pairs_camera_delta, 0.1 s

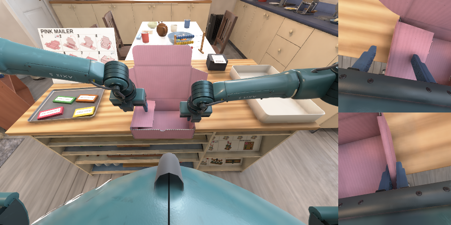R 95 24 552, 1 37 93, 100 -1 0, 9. L -139 -15 523, -1 38 93, 100 0 1, 77. Base. Head 0 48. Camera 1272, 0 -67 -74

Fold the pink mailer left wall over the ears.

R: position x=-1 y=+0 z=+0 rotation rx=-0.5 ry=-0.2 rz=-0.6 grip=-9 | L: position x=+2 y=+13 z=+13 rotation rx=+0.0 ry=-0.4 rz=+0.3 grip=-15 | base forward=+0 left=+0 turn_left=+0.0
